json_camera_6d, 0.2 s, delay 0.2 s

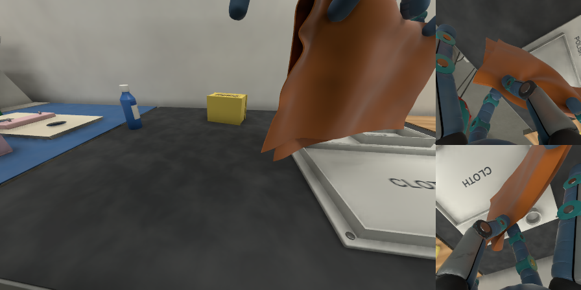R 249 -146 174, 1 88 48, -17 -48 86, 0, tips 0 -7 125, 83 0 119, 0 5 127, -83 0 119. L 92 -117 123, 0 88 47, -9 -47 88, 0, tips 0 -1 123, 75 0 122, 0 -15 123, -83 0 119. Base. Head 12 29. Camera 164, 0 -88 -48
{"right": {"position": [0.249, -0.146, 0.174], "rotation": [-0.985, 0.091, -0.149, -0.174, -0.475, 0.863], "gripper": 0.000, "thumb": [0.000, -0.007, 0.125], "index": [0.083, 0.000, 0.119], "middle": [0.000, 0.005, 0.127], "ring": [-0.083, 0.000, 0.119]}, "left": {"position": [0.092, -0.117, 0.123], "rotation": [-0.996, 0.048, -0.081, -0.095, -0.471, 0.877], "gripper": 0.000, "thumb": [0.000, -0.001, 0.123], "index": [0.075, 0.000, 0.122], "middle": [0.000, -0.015, 0.123], "ring": [-0.083, 0.000, 0.119]}, "base": [0.000, 0.000, 0.000], "head": [0.202, 0.498]}

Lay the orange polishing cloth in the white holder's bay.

{"right": {"position": [0.250, -0.146, 0.172], "rotation": [-0.985, 0.091, -0.149, -0.174, -0.476, 0.862], "gripper": 0.000, "thumb": [0.000, 0.012, 0.113], "index": [0.085, 0.000, 0.118], "middle": [0.000, -0.022, 0.110], "ring": [-0.085, 0.000, 0.118]}, "left": {"position": [0.093, -0.116, 0.121], "rotation": [-0.996, 0.048, -0.081, -0.094, -0.472, 0.877], "gripper": 0.000, "thumb": [0.000, -0.015, 0.113], "index": [0.075, 0.000, 0.122], "middle": [0.000, 0.007, 0.111], "ring": [-0.085, 0.000, 0.117]}, "base": [0.001, 0.007, -0.139], "head": [0.201, 0.498]}
